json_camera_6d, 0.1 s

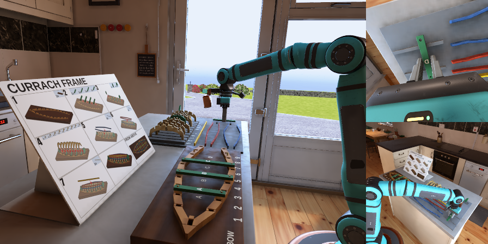R 219 -16 1311, -3 97 23, -21 22 -95, 21. Camera 309, 3 -97 -23
{"arm": {"position": [0.219, -0.016, 1.311], "rotation": [0.977, 0.077, -0.197, -0.209, 0.218, -0.953], "gripper": 0.021}}

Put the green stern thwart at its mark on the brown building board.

{"arm": {"position": [0.219, -0.014, 1.312], "rotation": [0.977, 0.078, -0.196, -0.209, 0.220, -0.953], "gripper": 0.021}}
